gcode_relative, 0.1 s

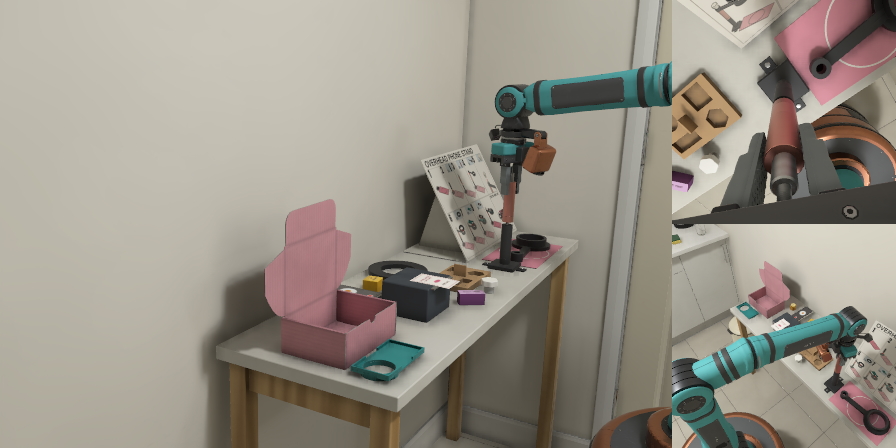R 590 111 210, 0 0 -100, -1 -100 0, 27. Camera -632 1549 558, 79 -57 -24, -58 -81 2

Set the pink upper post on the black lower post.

G91 G1 X0.0 Y0.0 Z0.0 A0.0 B0.0 C0.0 S17.2
